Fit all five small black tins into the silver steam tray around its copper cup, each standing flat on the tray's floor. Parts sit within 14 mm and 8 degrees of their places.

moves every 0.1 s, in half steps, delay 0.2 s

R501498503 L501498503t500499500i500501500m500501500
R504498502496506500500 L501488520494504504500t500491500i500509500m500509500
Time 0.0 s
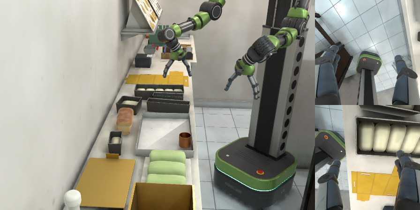C523 R526646699499600499401499487126t500425646i512574647m488574647e575564748 L596635607498600500419499559126t500575645i512426647m488426647e666572664

R506498500487516499500 L499474545488512508500t500488500i500512500m500512500
R512496503481526499500 L497460575481520514500t500489500i500511500m500511500
R515492506475534498500 L496448594477526519500t500489500i500511500m500511500
R518482509474538500500 L495442606476530522500t500489500i500511500m500511500
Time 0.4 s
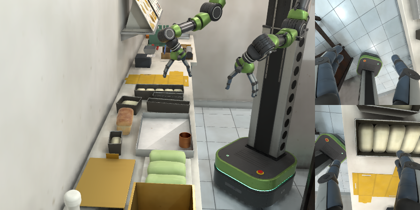C523 R527646699499600494400499494126t500425646i512574647m488574647e578567751 L595632612494600494423499564109t500564646i512437647m488437647e669576670

R521472511475542503500 L494440608475532524500t500489500i500511500m500511500
R524458516477544503500 L494440608476532527500t500489500i500511500m500511500
R527446520477544503500 L495442606478532528500t500489500i500511500m500511500
R527432524478544506500 L495442606480530528500t500497500i500503500m500503500
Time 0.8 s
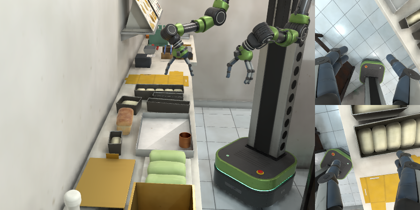C523 R529643700496598481401499515126t500425646i512574647m488574647e584573759 L594623628480597483434499575087t500553646i512448647m488448647e677582682

R527422528478542506500 L495442606482530529500t500487499i500510500m500510500
R528412533479542509500 L496440604483530530500t500499500i500501500m500501500
R528404537479544509500 L496440604483532530500t500488498i500510499m500510499
R527398539481544509500 L494442604485532531500t500502500i500499500m500499500
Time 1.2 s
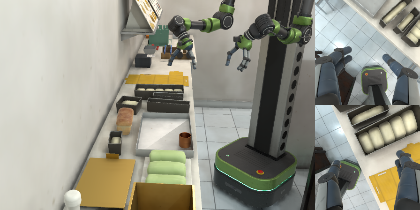C523 R534629704485594470410499543126t500425646i512574647m488574647e601583772 L593612648458588477450499587065t500541646i512459647m488459647e690586697

R528394542483544510500 L494444604486532533500
R530394543484544513500 L495444602488532534500
R533396540483544515500 L495444602488530534500
R540398540483544515500 L497448592492528531500
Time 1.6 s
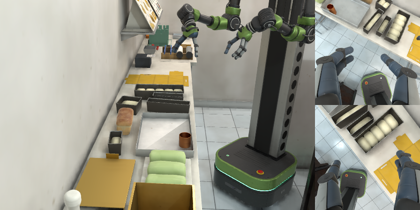C523 R538614710473590467422499562126t500425646i512574647m488574647e611585778 L591603663441578479465500594065t500541645i512459647m488459647e698586703

R546400541484542517500 L497456581494524526500t500501500
R549406539488536514500 L499468556497518518500
R548416535492526510500 L500482532
R537438526497516503500
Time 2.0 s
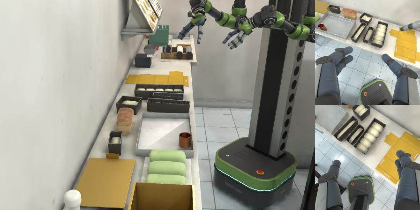C523 R544596717456584468440500580126t500425646i512574647m488574647e625586786 L590594679426566485480500598067t500543646i512458647m488458647e706586708

R520466515
R508486506
L500500500499500502500
hold
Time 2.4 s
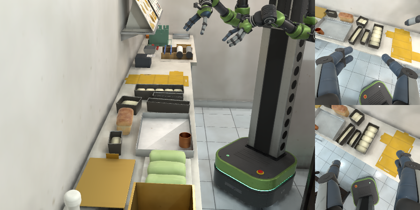C523 R549587721451582470448500585126t500425646i512574647m488574647e631586789 L590593681424563487483500599068t500543646i512458647m488458647e708586708

hold
hold
hold
hold
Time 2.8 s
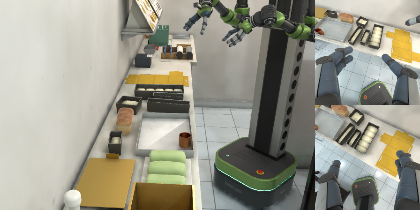C523 R550587721451582470448500585126t500425646i512574647m488574647e631586789 L590593681423563487483500599068t500543646i512458647m488458647e708586708

hold
R504498502 L504498502
hold
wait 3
B501500500
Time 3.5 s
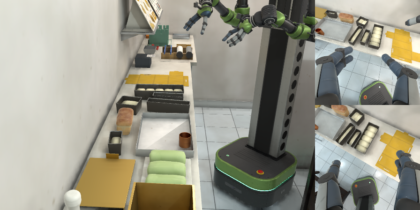C523 R550586721451582470448500585126t500425646i512574647m488574647e631586789 L590593681423563487483500599068t500543646i512458647m488458647e708586708

B505503497
B514507491
B524511485
B533515480
B541520475
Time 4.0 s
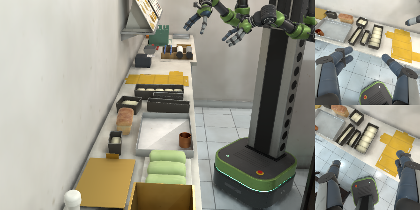C523 R548586721451582471449500586126t500425646i512574647m488574647e630586785 L588592680423563488485501599068t500543646i512458647m488458647e705585702

B548523470
B553524467
B557526465
B559527463
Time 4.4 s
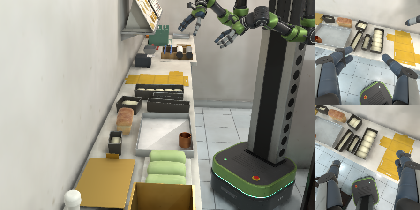C523 R538586712449582474455500590126t500425646i512574647m488574647e625586773 L575593669422563494492500600068t500543646i512458647m488458647e695586686

B560527462
B560527462
B558527464
B554525466
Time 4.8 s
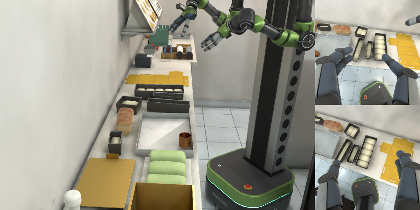C523 R522586702446582480466500594126t500425646i512574647m488574647e615586754 L554593655422563502503500600068t500543646i512458647m488458647e675586659

B549523470
B543520474
B535516478
B527512483
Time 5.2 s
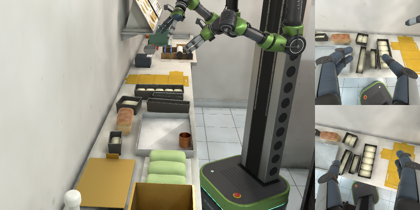C523 R506587694445582486475500597126t500425646i512574647m488574647e604586736 L532593644423563510513500599068t500543646i512458647m488458647e654585636

B517509489
B508504495
hold
hold
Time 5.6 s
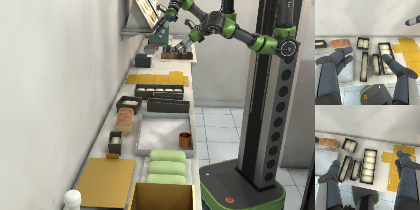C523 R497587691444582489481500598126t500425646i512574647m488574647e598586728 L521593639424563514519500598068t500543646i512458647m488458647e643585625

hold
hold
hold
hold
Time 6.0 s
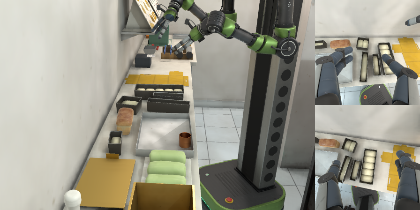C523 R498586692444582489481500598126t500425646i512574647m488574647e598586727 L522592640423563514519500598068t500543646i512458647m488458647e642585624

hold
hold
hold
R504500502 L504500502
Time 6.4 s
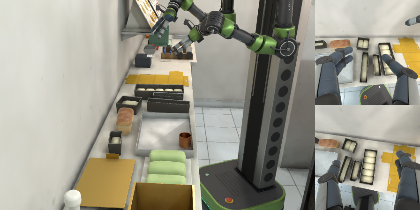C523 R497587691444582489481500598126t500425646i512574647m488574647e597586727 L521593640424563515519500598068t500543646i512458647m488458647e642586624

R500508500e498508499 L502508501e498508499
R500518500e498518499 L500518500e498518499
R500530500e498532499 L500530500e498532499
R502540501e500542500 L502540501e500542500
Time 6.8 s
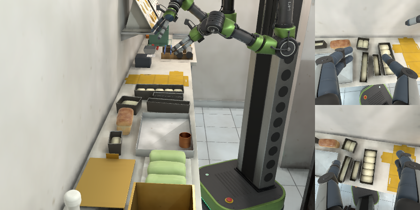C523 R497587691444582489481500598126t500425646i512574647m488574647e597586727 L521593640424563514519500598068t500543646i512458647m488458647e642586624

R504552502e502548501 L502552501e502548501
R504562502e508550501 L504562502e504552502
R504560500e506552500 L504560500e502552501
R503554499e502552501 L504554500e502552501
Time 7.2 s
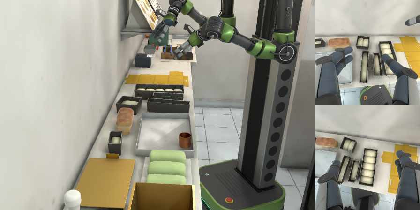C523 R497594691444582489481500598126t500425646i512574647m488574647e597592727 L521600640424563514519500598068t500543646i512458647m488458647e642592624

R503550499e500552500 L503550499e500552500
R502550501e500552500 L502552501e500552500
R502552501e500552500 L502554501e500552500
R502550501e498552499 L502552501e500552500
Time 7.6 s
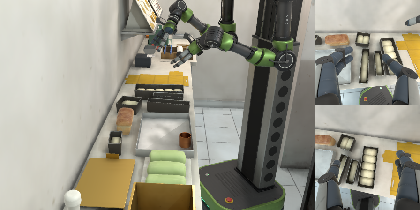C523 R497605691444582489481500598126t500425646i512574647m488574647e598604727 L521611640424563515519500598068t500543646i512458647m488458647e642603624

R502552501e500552500 L502552501e500552500
R502550501e498552499 L502548501e500552500
R502552501e500552500 L502550501e500552500
R502548501e498552499 L502548501e500552500
